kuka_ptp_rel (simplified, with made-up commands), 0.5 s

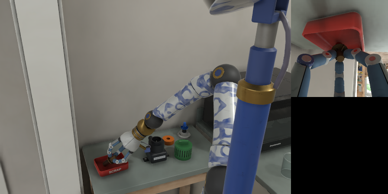R joints 55 45 56 119 4 9 -138, 563 55 918, 45 49 -74, -55 81 21, 16, tips 0 -15 146, 15 9 146, -14 8 146. Torso joints 528. Base. Camera -265 539 1622, 72 -57 -41, -62 -79 0

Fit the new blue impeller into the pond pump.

PTP_REL {A1 1.69, A2 -3.45, A3 2.02, A4 -0.49, A5 0.79, A6 3.47, A7 1.42}
GRIP(31.6)
SET_thumb({thumb_x 0.0, thumb_y -4.7, thumb_z 0.7})
SET_index({index_x 2.6, index_y 1.9, index_z 1.2})
SET_middle({middle_x -3.3, middle_y 2.2, middle_z 0.6})
